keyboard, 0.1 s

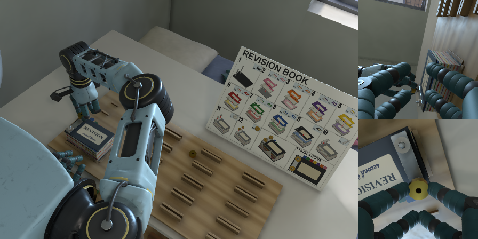R -213 807 681, 0 100 0, -60 0 80, 16, tips 19 -16 130, 19 17 131, -19 6 128, -19 -5 128. L -212 792 491, 53 10 85, 10 98 -18, 17, tips 19 17 131, 19 -16 131, -19 -16 131, -19 16 131. Base. Camera 897, 7 77 64, 100 -9 0

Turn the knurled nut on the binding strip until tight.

R> s4 e12 x15
